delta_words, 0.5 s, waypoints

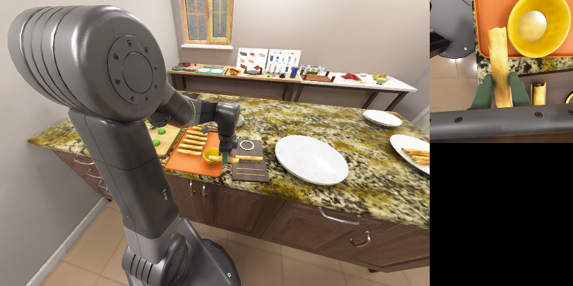R 44 476 426, -1 100 0, 13 0 99, 24. Base. Head -42 42. Camera 643, 0 67 74, 100 0 0

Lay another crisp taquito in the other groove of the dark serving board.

R right 115 down 21 near 14 ccw 2 close 1 B500500500
